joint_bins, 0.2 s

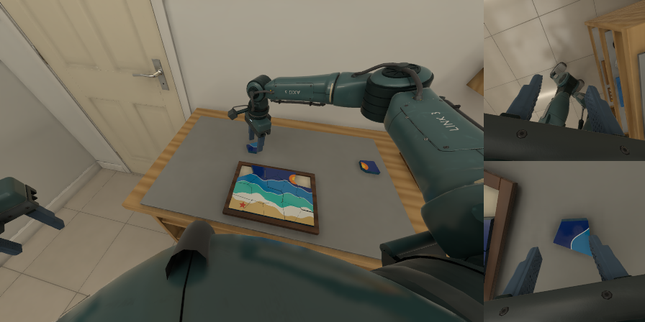R joints 92 27 -107 70 -82 75 122, 565 -177 57, -1 0 -100, 99 17 -1, 61. L joints 60 89 -55 133 -87 94 75, 304 347 148, 0 0 -100, 53 -85 0, 56. Torso joints 419. Base. Head -13 48. Camera 107 -17 485, 65 -15 -74, -22 -97 0

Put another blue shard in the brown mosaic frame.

125 121 129 115 130 129 126 142 128 128 128 128 128 128 128 129 128 128 128 128 128 128
